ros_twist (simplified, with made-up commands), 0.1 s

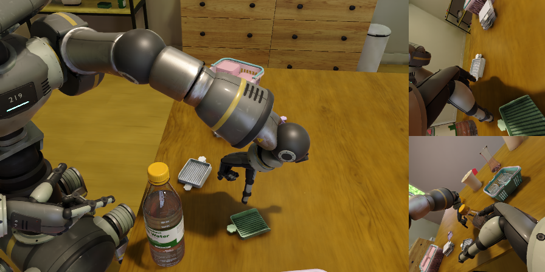R 518 -45 241, -22 96 -15, 94 17 -30, 61, tips 13 -11 103, 13 89 104, 5 37 62, -9 34 56, -18 32 50. L 629 230 77, -9 -33 -94, 95 -30 2, 52, tips 13 5 104, 12 -84 105, 5 -36 62, -9 -34 56, -18 -33 50. Camera 899 -215 626, -49 62 -61, 79 62 0

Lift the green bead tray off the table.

right_twist: {linear: {x: 0.000, y: 0.000, z: 0.000}, angular: {x: 0.00, y: 0.00, z: 0.00}}
right_gripper: {position: 0.061}
right_thumb: {thumb_x: 0.000, thumb_y: 0.000, thumb_z: 0.000}
right_index: {index_x: 0.000, index_y: 0.000, index_z: 0.000}
right_middle: {middle_x: 0.000, middle_y: 0.000, middle_z: 0.000}
right_ring: {ring_x: 0.000, ring_y: 0.000, ring_z: 0.000}
right_little: {little_x: 0.000, little_y: 0.000, little_z: 0.000}
left_twist: {linear: {x: 0.139, y: -0.032, z: -0.060}, angular: {x: 0.18, y: -0.04, z: -0.53}}
left_gripper: {position: 0.052}
left_thumb: {thumb_x: 0.000, thumb_y: 0.000, thumb_z: 0.000}
left_index: {index_x: 0.000, index_y: 0.000, index_z: 0.000}
left_middle: {middle_x: 0.000, middle_y: 0.000, middle_z: 0.000}
left_ring: {ring_x: 0.000, ring_y: 0.000, ring_z: 0.000}
left_little: {little_x: 0.000, little_y: 0.000, little_z: 0.000}
